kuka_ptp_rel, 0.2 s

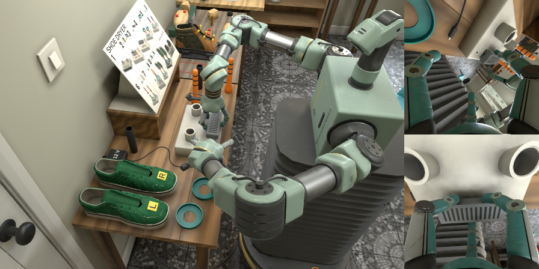R joints 95 27 -97 108 -121 103 -9, 461 -94 91, 1 -4 -100, -53 -84 2, 57, tips 0 -35 146, 31 14 146, -36 21 147. L joints -66 135 49 117 -48 32 -4, 434 86 128, -2 -71 -71, 90 -32 29, 124, tips 0 70 147, 61 -35 147, -61 -35 147. Torso joints 267. Base. Camera 369 772 951, 10 -67 -73, -99 -15 1

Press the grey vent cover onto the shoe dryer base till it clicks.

R: PTP_REL {A1 -0.04, A2 -0.02, A3 -0.03, A4 -0.02, A5 -0.03, A6 -0.05, A7 0.03}
R: GRIP(42.6)
R: SET_index({index_x 1.3, index_y 0.9, index_z 0.1})
L: GRIP(124.9)
